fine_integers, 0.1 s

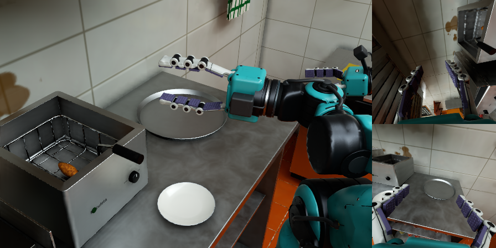R 505 -8 269, 59 77 -25, 78 -63 -8, 116. L 293 381 419, 48 87 0, 0 0 -100, 62. Camera -285 485 739, 80 -19 -57, -21 -98 2
50505,-755,26882,-19272,-8485,-14336,11600,29293,38056,41924,-15320,4002,-3924,6154

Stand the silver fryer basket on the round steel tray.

50440,-751,23881,-19276,-8497,-14336,11599,29262,38111,38882,-15329,4004,-3923,6154
